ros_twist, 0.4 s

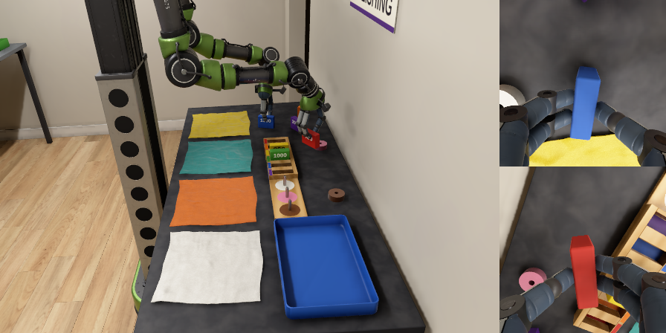R 506 -119 124, 0 0 -100, -85 -53 0, 17, tips 0 -15 145, 12 19 146, -12 19 146. L 373 207 52, 0 0 -100, -30 -95 0, 17, tips 0 19 145, 12 -15 146, -12 -16 146. Base. Camera 274 -1376 737, 1 86 -50, 100 -4 -5

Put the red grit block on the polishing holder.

right_twist: {linear: {x: -0.068, y: 0.087, z: 0.014}, angular: {x: 0.01, y: -0.01, z: 0.65}}
right_gripper: {position: 0.002}
right_thumb: {thumb_x: 0.000, thumb_y: 0.000, thumb_z: 0.000}
right_index: {index_x: 0.000, index_y: 0.000, index_z: 0.000}
right_middle: {middle_x: 0.000, middle_y: 0.000, middle_z: 0.000}
left_twist: {linear: {x: 0.000, y: 0.000, z: 0.000}, angular: {x: 0.00, y: 0.00, z: 0.00}}
left_gripper: {position: 0.002}
left_thumb: {thumb_x: 0.000, thumb_y: 0.000, thumb_z: 0.000}
left_index: {index_x: 0.000, index_y: 0.000, index_z: 0.000}
left_middle: {middle_x: 0.000, middle_y: 0.000, middle_z: 0.000}
cmd_vel: {linear: {x: 0.000, y: 0.000}, angular: {z: 0.000}}
